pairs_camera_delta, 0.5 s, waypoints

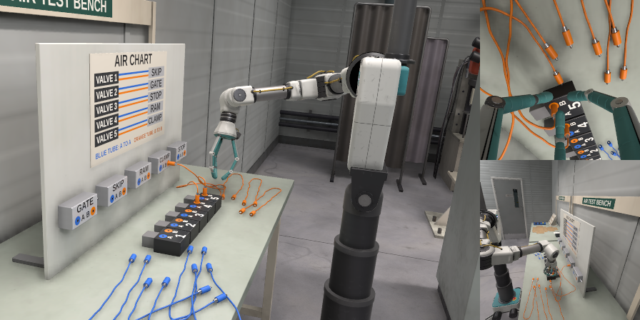R -81 59 1687, -17 98 -9, 45 -1 -89, 27, tips 0 -19 199, 17 10 200, -17 10 199. Base. Camera 607, 7 -96 -26

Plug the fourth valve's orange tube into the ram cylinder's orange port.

position x=-7 y=+80 z=+29 rotation rx=-5.9 ry=+5.3 rz=-2.0 thumb thumb_x=+0 thumb_y=-1 thumb_z=+0 index index_x=+0 index_y=+0 index_z=-1 middle middle_x=+0 middle_y=+0 middle_z=+0 | base forward=+0 left=+0 turn_left=+0.0
